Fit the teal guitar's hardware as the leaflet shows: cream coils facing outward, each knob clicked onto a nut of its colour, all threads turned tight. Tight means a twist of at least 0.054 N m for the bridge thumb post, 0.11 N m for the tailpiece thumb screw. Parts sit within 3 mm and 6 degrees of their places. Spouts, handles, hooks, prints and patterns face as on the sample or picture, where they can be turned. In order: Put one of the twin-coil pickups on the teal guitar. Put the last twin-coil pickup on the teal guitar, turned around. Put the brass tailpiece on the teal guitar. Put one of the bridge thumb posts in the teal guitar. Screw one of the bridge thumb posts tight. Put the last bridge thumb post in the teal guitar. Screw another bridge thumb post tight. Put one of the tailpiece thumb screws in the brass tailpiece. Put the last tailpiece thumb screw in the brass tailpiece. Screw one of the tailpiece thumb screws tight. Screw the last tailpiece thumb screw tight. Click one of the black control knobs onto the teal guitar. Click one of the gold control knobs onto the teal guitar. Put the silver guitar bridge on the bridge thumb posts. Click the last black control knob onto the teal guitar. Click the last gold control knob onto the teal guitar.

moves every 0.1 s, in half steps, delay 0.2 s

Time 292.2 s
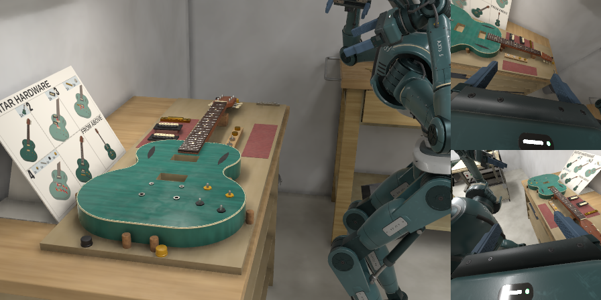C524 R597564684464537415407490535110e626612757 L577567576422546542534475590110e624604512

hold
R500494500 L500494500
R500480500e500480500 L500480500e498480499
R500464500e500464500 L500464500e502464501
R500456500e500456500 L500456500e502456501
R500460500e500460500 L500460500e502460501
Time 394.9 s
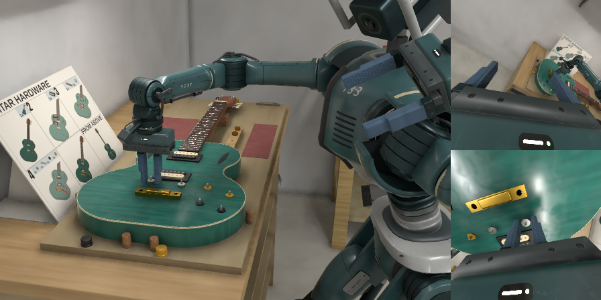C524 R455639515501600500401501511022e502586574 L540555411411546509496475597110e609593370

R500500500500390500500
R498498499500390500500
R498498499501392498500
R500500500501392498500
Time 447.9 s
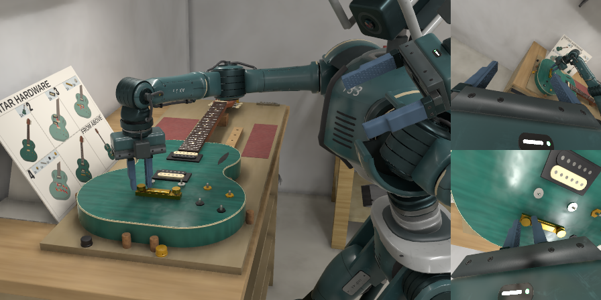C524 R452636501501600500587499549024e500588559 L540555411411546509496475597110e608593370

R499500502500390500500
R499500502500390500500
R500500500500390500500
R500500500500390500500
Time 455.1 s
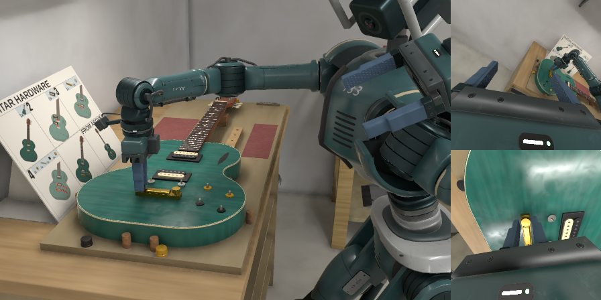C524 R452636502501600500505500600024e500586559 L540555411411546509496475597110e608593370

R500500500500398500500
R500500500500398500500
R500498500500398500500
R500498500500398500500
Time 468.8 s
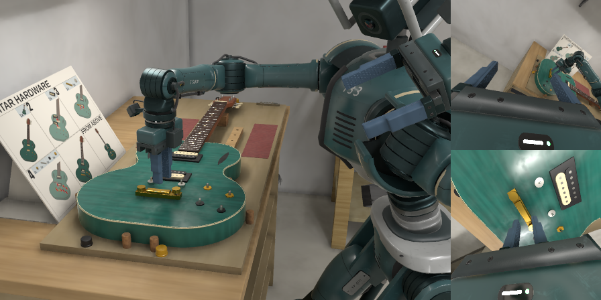C524 R466630499500600500541500591024e500586565 L540555411411546509496475597110e608593370

R514510498
R504508500
hold
hold
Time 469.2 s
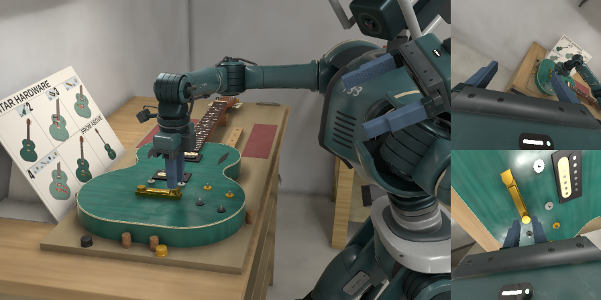C524 R472632498501600500533500594024e500588566 L540555411411546509496475597110e608593370

R501500498500498500500
hold
hold
R498510499500486500500
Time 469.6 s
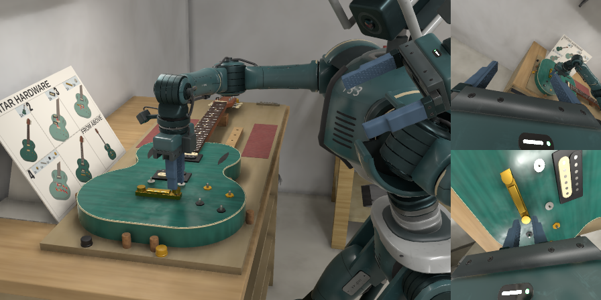C524 R472632498501600500533500594024e500588566 L540555411411546509496475597110e608593370

R498520499500464500500
R500516500500434500500
R499506502500408500500
R500500500500394500500
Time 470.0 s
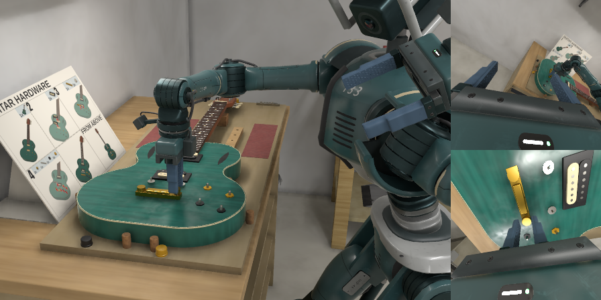C524 R472635498501600500514500599024e500589566 L540555411411546509496475597110e608593370

R500500500500392500500
R500500500500392500500
R500500500500392500500
R500498500500392500500
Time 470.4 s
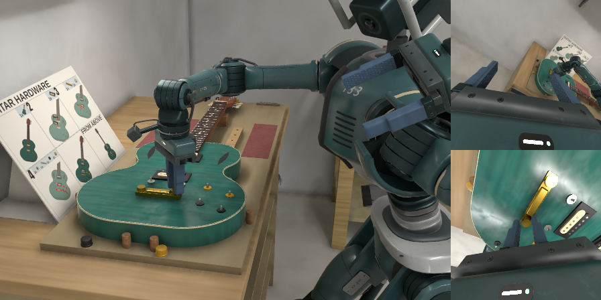C524 R472635498501600500440500580024e500588567 L540555411411546509496475597110e608593370

R500498500500392500500
R500500500500392500500
R500500500500392500500
R500500500500392500500
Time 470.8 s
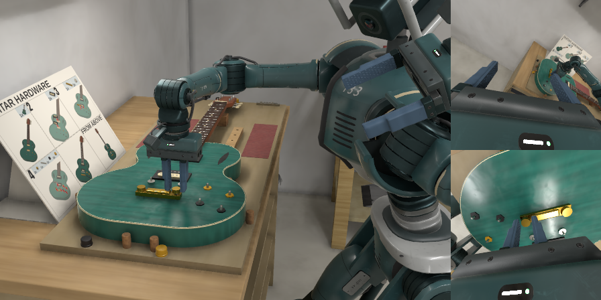C524 R472635498501600500402501520024e500587567 L540555411411546509496475597110e608593370

R500500500500394500500
R500500500500394500500
R500500500500392500500
R500500500502392501500
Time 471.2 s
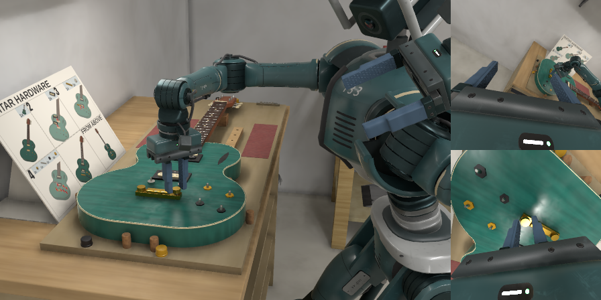C524 R472635498501600500424500435024e500586567 L540555411411546509496475597110e608593370

R500500500502392501500
R500500500500392500500
R500500500500392500500
R500500500500392500500
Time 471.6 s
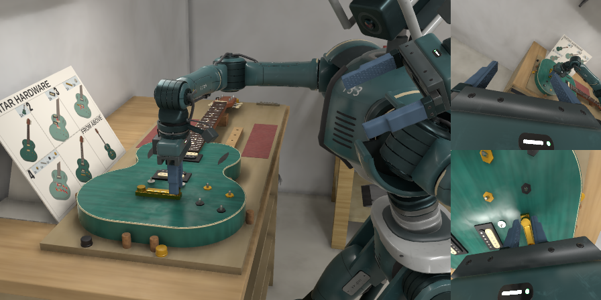C524 R472635498501600500496500400024e500585567 L540555411411546509496475597110e608593370

R500500500500396500500
R500500500500412500500
R500500500500436500485
R500500500500466500500
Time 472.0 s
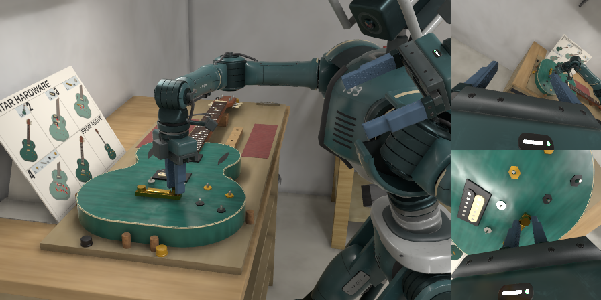C524 R472635498501600500568499427024e500584567 L540555411411546509496475597110e608593370

R500500500500494500500
R500500500500518500500
R500500500500536500500
R500500500500566500500
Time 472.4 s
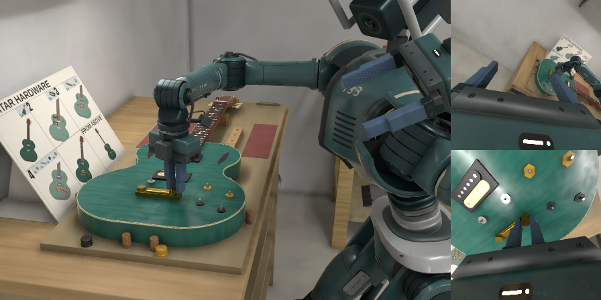C524 R472635498501600499582499442018e500584568 L540555411411546509496475597110e608593370

R500500500500594500500
R500500500500606500500
R500500500500610500500
R501500498500610500500
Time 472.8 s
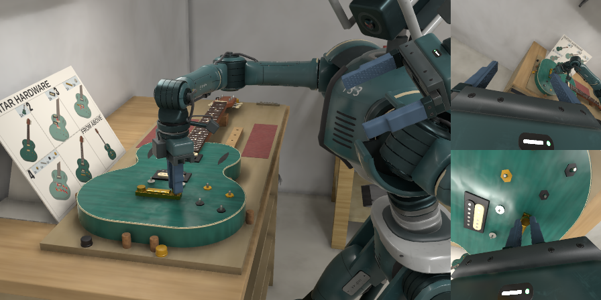C524 R472635498501600500537499407018e500584568 L540555411411546509496475597110e608593370

R501500498500608500500
R501500498500608500500
R501500498498610499500
R501500498498610499500e500510500
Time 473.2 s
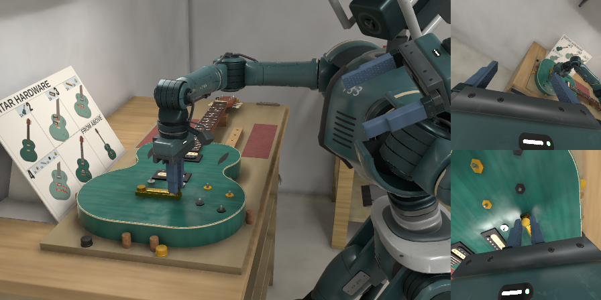C524 R472635498501600500457500410018e500585567 L540555411411546509496475597110e608593370

R499500497500608500500
R499500497500608500500
R499500497498610499500
R499500497497610501500
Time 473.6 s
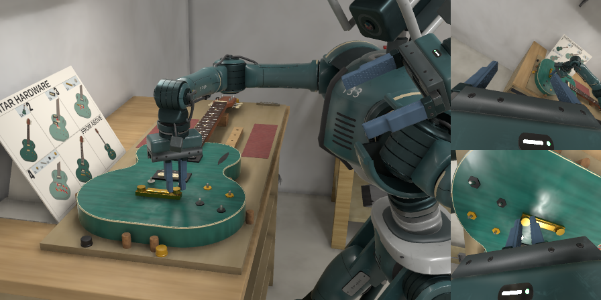C524 R472635498501600501404501471018e500586567 L540555411411546509496475597110e608593370

R499500497499610502500
R499500497500608500500
R497500496500608500500
R497502496499610502500e501512498
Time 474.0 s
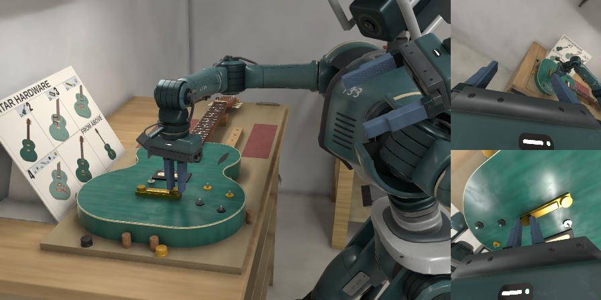C524 R472635498501600500414501551018e500587567 L540555411411546509496475597110e608593370

R497502496499610502500
R496502498499610502500
R496500498499610502500
R496502498499608502500
